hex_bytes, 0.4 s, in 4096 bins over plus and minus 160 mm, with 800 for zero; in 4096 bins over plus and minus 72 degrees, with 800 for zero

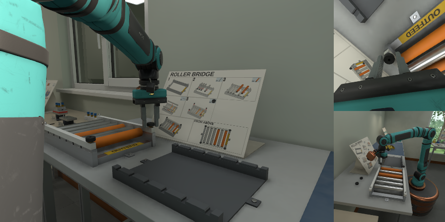R -60 169 745, 1 100 0, -94 1 -35, 33. Camera 248, 0 16 99, 100 1 0

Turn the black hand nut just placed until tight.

7FE7FD7F67F67FD2DDB39
